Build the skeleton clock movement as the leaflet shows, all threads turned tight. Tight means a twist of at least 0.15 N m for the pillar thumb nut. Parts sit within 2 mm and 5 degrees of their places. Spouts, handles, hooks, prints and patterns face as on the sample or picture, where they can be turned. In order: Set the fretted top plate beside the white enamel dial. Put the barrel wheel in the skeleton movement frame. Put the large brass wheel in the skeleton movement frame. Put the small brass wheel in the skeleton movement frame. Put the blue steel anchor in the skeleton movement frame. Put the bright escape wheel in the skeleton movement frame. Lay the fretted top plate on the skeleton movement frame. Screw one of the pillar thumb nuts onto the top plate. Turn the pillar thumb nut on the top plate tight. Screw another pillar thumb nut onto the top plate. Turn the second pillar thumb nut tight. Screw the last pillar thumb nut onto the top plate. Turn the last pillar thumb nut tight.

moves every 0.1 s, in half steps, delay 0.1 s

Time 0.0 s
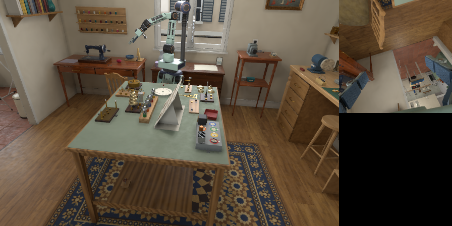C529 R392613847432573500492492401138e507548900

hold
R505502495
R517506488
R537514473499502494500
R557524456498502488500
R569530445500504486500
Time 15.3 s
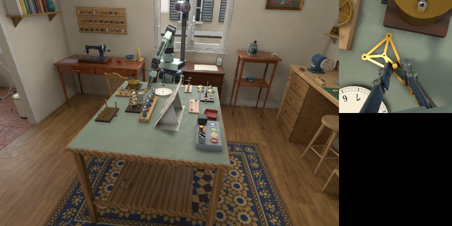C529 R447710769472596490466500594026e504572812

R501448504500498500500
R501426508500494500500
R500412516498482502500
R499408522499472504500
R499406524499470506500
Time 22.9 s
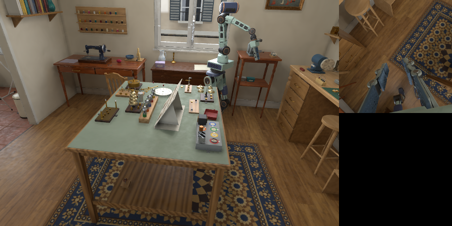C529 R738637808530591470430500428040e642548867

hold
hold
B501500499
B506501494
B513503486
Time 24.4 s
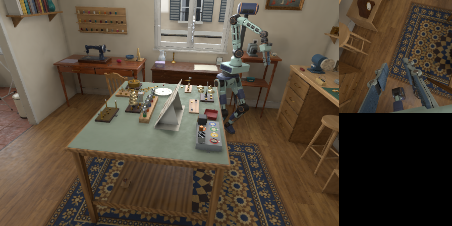C529 R745637756519591462410500456040e672548846

B569513429
B570514427
B567513430
B567513431
B564512434
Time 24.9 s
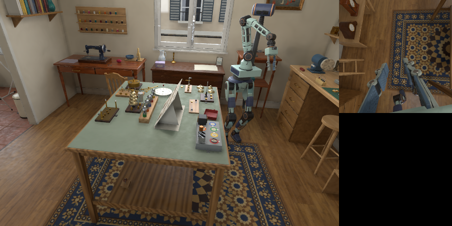C529 R736637711507591458401500484040e694548815

B561512437
B556511441
B552511446
B545510453
B538509460
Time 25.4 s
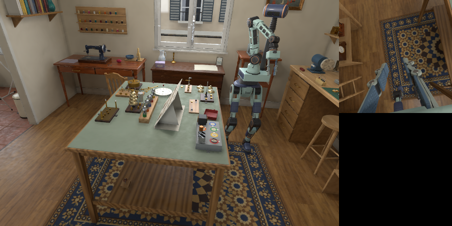C529 R723637682498591458400500504040e702548795

B532507466
B525506474
B517504482
B509502490
B504501497
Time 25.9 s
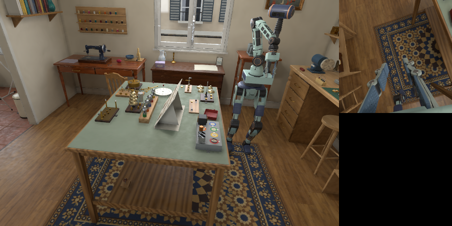C529 R714637669494591458401500514040e705548782

B503501500
B506501499
B511502498
B516503497
B519503496
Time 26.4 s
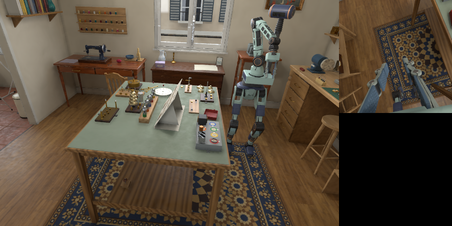C529 R713637666494590458401500515040e705548779

B523503496
B526504496
B530505495
B533505494
B537506493
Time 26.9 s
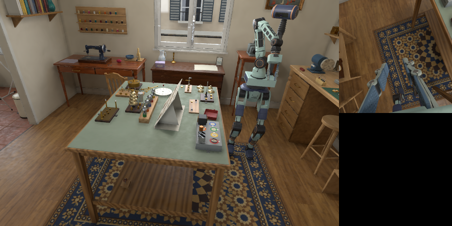C529 R712637652493590458401500516040e705548766

B540506493
B543507492
B546507492
B549508491
B552508491
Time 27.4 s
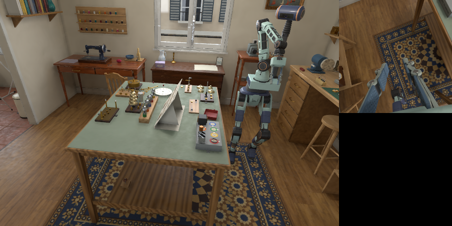C529 R708637628492590458402500519040e705548743

B556509490
B559509490
B559509489
B562509489
B565510488
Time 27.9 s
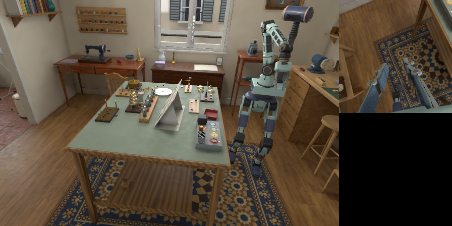C529 R702637598490590459403500523040e704548713

B566510488
B569510488
B570510488
B571511487
B572511487
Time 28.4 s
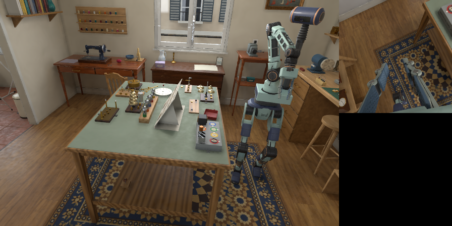C529 R693637561488591459404500528040e701548678

B572511487
B575511487
B575511487
B575512487
B574511487
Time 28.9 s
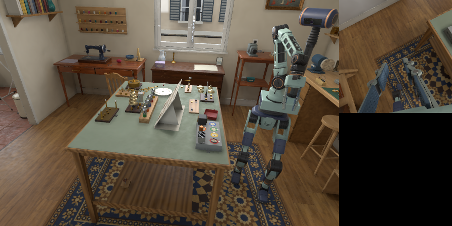C529 R682637522486591460405500532040e695548638

B574511486
B574511486
B574511487
B573511487
B573511487
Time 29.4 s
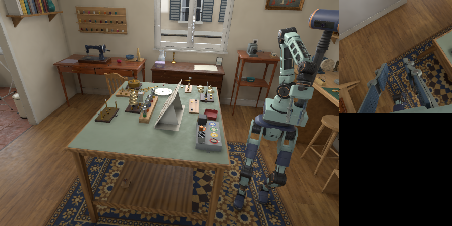C529 R669637484484591461407500537040e688548599

B572511487
B570511488
B569511488
B566510488
B565510488
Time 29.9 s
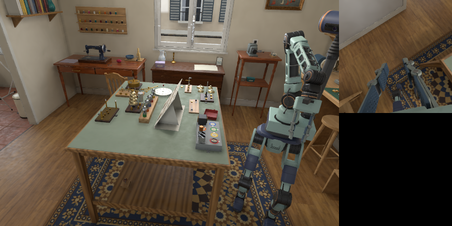C529 R655637448482591461409500542040e679548562

B564510489
B561509489
B559509489
B556508490
B554508491
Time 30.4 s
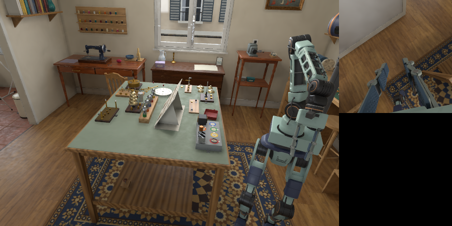C529 R641637418481591462411500545040e670548529

B551508491
B547508491
B544507492
B542506493
B539506493
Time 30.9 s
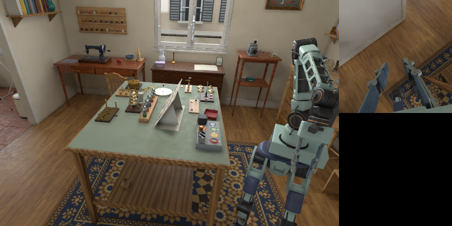C529 R629637394479591463412500548040e662548504

B534506494
B530505495
B527504495
B524503496
B520503496
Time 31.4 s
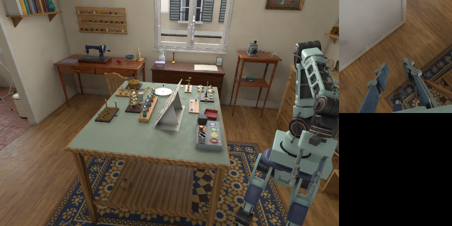C529 R621637378479591463413500550040e656548487

B516503497
B512502498
B509501499
B505501499
B503501498
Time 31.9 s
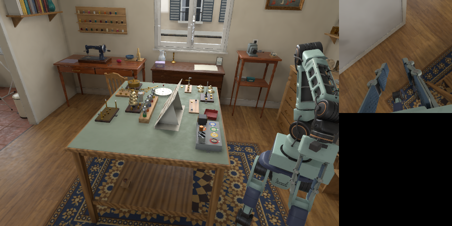C529 R618637372478591464414500551040e653548479

B506501493
B513502486
B521503477
B528503469
B535504462
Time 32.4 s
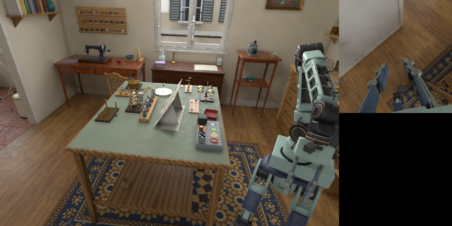C529 R610637369476590465417500555040e651548475

B542505455
B547505449
B553505442
B557505438
B562506433
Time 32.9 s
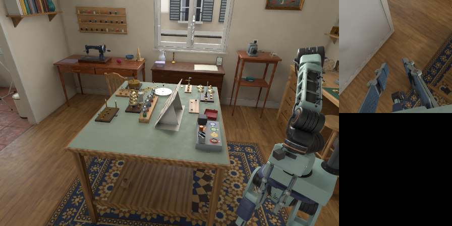C529 R581637360470590470429500570040e642548458

B565506429
B568506425
B569505425
B570505424
B570505424
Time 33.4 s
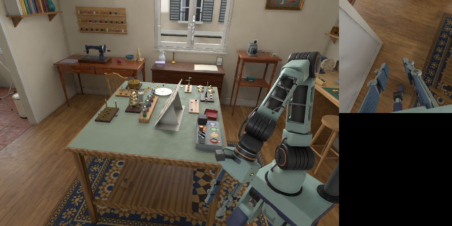C529 R537637358463591479451500587040e623548436

B571506422
B569506425
B568506426
B565505429
B561505433
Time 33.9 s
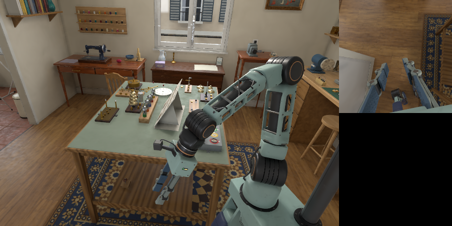C529 R492637369459591491478500597040e597548418

B556505439
B551505444
B545505450
B540505456
B534504463
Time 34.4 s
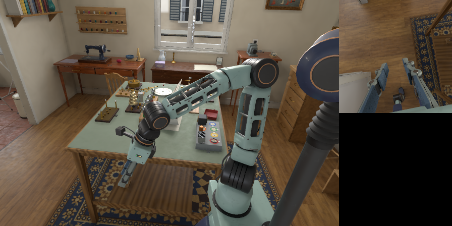C529 R462637385458591500499500600040e573548411

B527503471
B520502478
B513502486
B505501494
hold
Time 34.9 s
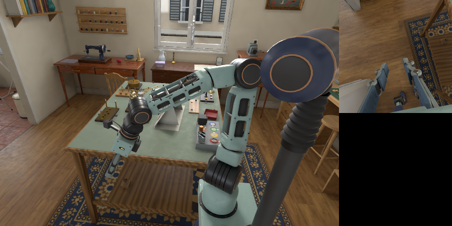C529 R450637394458591503508500600040e562548409

hold
hold
hold
hold
hold
hold
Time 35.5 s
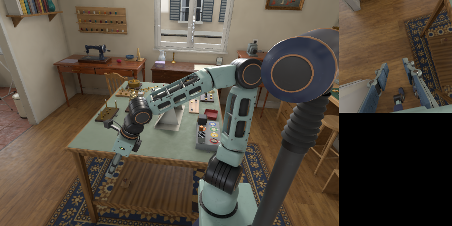C529 R450637394458591504508500600040e562548409

B504501499
B509501498
B514502496
B519503495
B524504494
B528504493
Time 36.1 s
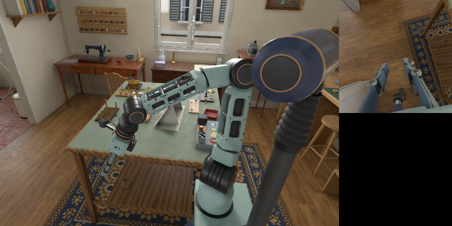C529 R445637395458590504509500600040e557548409

B533504492
B538505491
B542506489
B546507488
B549507488
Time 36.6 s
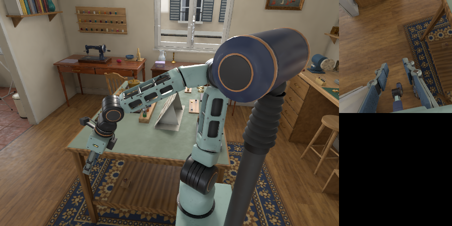C529 R426637398458590505513500599040e538548408

B552507487
B557507486
B560508485
B563509484
B564509483
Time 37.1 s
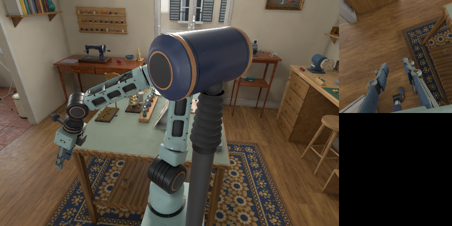C529 R397637403458590508518500598040e510548408

B567509483
B568509483
B569509483
B571509482
B572510482
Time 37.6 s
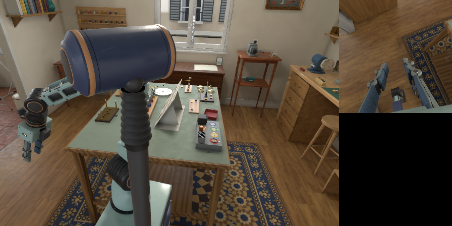C529 R361637413459590510524500597040e474548410

B574510481
B573510481
B574510481
B572510482
B573510482
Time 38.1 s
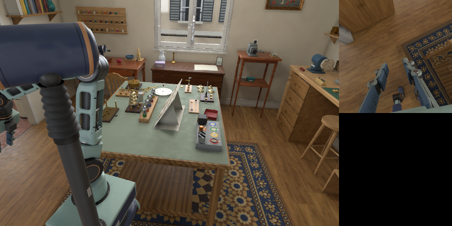C529 R323637425460591513531500595040e435548415

B572509482
B570509482
B568509483
B567509483
B564509484
